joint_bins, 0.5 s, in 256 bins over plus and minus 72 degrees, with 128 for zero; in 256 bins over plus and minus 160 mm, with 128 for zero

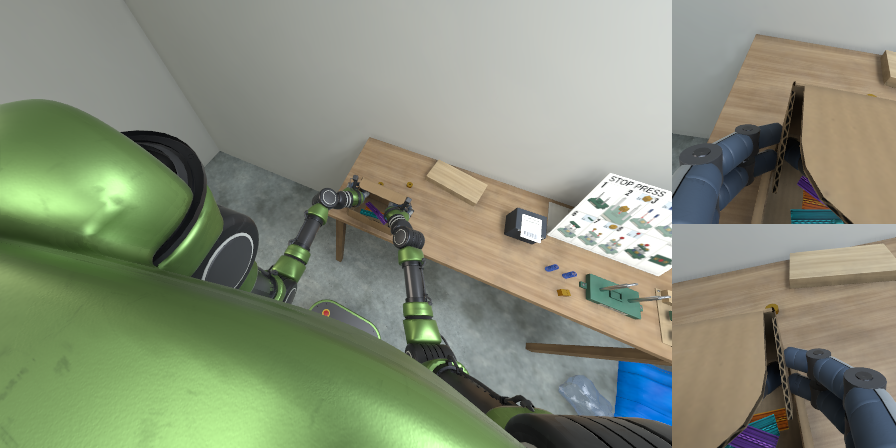R joints -27 2 87 30 -26 81, 622 14 134, 83 -5 -56, -9 -100 -4, 0, tips 0 -7 144, 12 7 146, -12 8 146. L joints 7 -4 94 60 -51 45, 621 204 134, 83 6 -56, 10 -99 4, 0, tips 0 5 144, 12 -8 146, -12 -10 145. Torso joints 735. Base. Camera 87 30 919, 38 21 -90, 48 -88 0

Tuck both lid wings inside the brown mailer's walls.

127 123 116 211 145 27 0 128 128 128 128 128 128 128 128 128 133 124 115 160 129 76 0 128 128 128 128 129 127 128 128 128 128 128 128 128
